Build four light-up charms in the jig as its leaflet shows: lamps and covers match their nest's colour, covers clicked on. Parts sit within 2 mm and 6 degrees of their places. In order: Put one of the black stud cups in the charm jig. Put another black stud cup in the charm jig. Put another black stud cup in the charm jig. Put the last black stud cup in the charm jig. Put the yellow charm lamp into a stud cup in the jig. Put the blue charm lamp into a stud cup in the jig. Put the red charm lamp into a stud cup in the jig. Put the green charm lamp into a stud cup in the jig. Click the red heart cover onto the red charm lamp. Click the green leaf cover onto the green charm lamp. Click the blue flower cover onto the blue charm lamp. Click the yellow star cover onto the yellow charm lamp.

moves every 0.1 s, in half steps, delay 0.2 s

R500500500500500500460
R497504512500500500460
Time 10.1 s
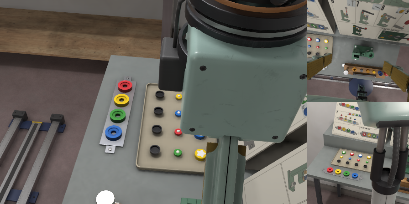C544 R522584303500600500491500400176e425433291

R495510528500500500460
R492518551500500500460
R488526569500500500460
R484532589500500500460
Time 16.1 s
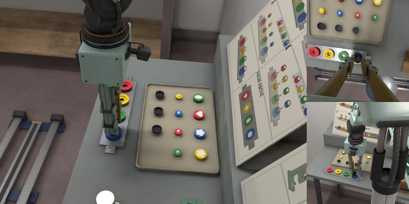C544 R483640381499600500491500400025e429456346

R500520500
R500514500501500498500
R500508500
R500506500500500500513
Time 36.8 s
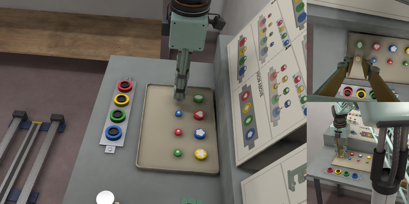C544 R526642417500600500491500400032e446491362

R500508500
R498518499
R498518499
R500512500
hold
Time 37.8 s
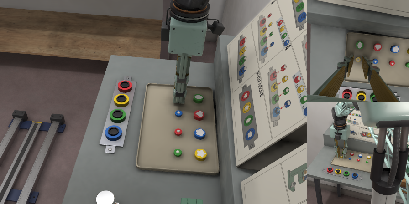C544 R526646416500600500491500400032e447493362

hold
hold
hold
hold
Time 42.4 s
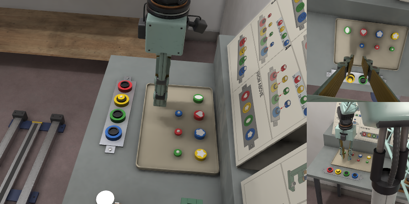C544 R515637403498600500491500400032e439474355

R535520489
R520524493
R512522498
R504512500
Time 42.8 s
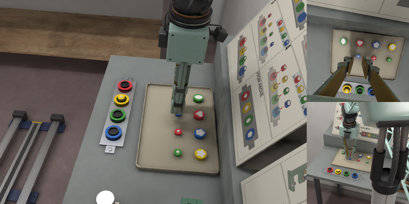C544 R524640400498600500491500400032e446481352

hold
hold
hold
R500510500
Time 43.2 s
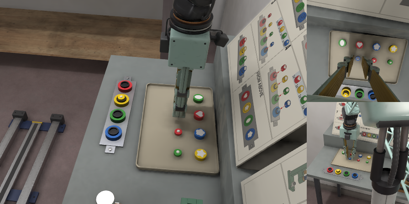C544 R525642400500600500491500400032e447484353

R500516500
R502518501
R500512500
hold
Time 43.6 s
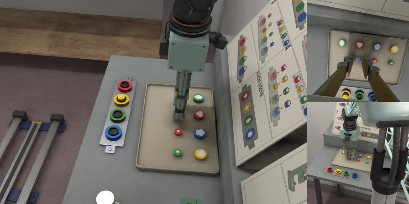C544 R525645400500600500491500400032e447484353

hold
hold
R500500500500500500468
hold
hold
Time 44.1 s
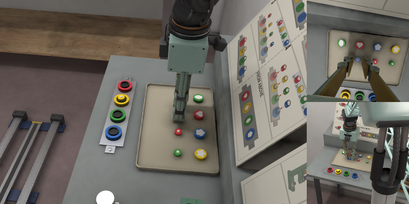C544 R525646400500600500491500400032e448485353

hold
hold
hold
hold
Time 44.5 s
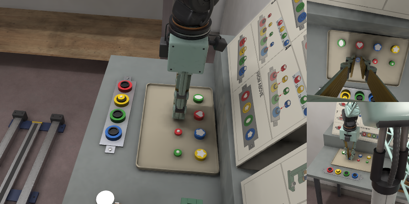C544 R525646400500600500491500400018e448485353

hold
R500482500
R498464499
R485456494
R471466488
R448478478
R432484471
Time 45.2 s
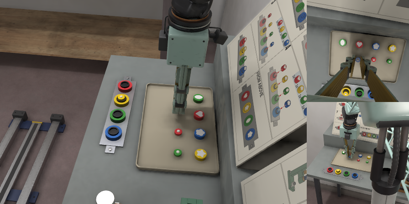C544 R524640399500600500491500400018e446481352

R417490465
R410494462
R408498461
R409500464
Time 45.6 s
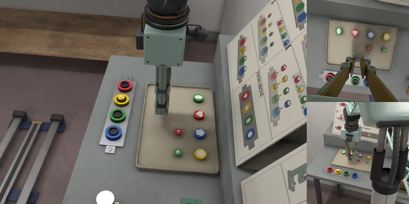C544 R511636393502600501491501400018e438468349

R418502468
R430506471
R447510477
R461510484
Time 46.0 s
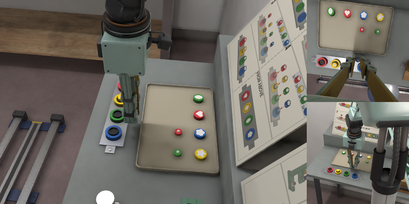C544 R492636385502600501491501400018e431458346

R476510490
R489510495
R496506498
hold
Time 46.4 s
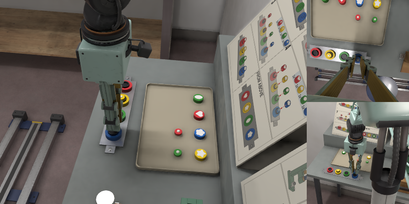C544 R484638381501600500491500400018e428455346

R500500500
hold
R500502500
R500510500
R500518500
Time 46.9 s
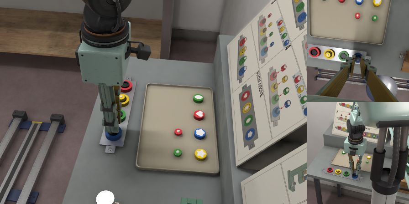C544 R483639381500600500491500400018e429456346

R500520500
R500512500501500498514
hold
R498500499500500500500
